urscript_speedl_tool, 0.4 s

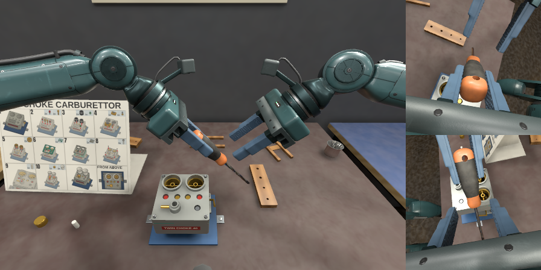R 73 243 291, -72 70 0, 0 -1 100, 50. L 3 245 292, 67 74 -2, 13 -14 -98, 31. Base. Head 0 37. Camera 518, 0 60 80, 100 0 0

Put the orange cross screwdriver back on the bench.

speedl(in_tool([0.000, 0.000, 0.043, 0.02, 0.00, 0.02]), a=5) # right
rq_move(139) # right
speedl(in_tool([0.000, 0.000, 0.000, 0.00, 0.00, 0.00]), a=5) # left
rq_move(255) # left
set_base([0.000, 0.000, 0.000])
set_head([0.00, 0.00])
